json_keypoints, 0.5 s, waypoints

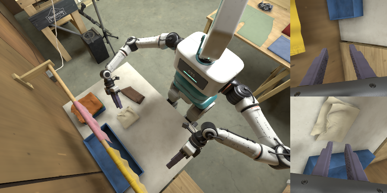R 543 -243 121, 18 65 -74, -31 75 58, 28. L 524 270 327, 74 2 -67, -67 -2 -74, 49. Base. Camera 611 214 1152, -24 -35 -91, -78 62 -4
{"right": {"points": [521.4, -321.6, 209.7, 550.5, -261.4, 107.3, 535.6, -225.6, 135.2]}, "left": {"points": [434.6, 267.6, 407.9, 500.3, 269.2, 301.7, 546.8, 271.0, 353.1]}, "base": [0.0, 0.0, 0.000]}

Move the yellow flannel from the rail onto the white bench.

{"right": {"points": [502.0, -256.5, 271.4, 551.1, -222.1, 164.5, 525.7, -180.6, 178.1]}, "left": {"points": [449.5, 266.4, 439.4, 519.3, 267.9, 335.8, 563.8, 269.2, 389.0]}}
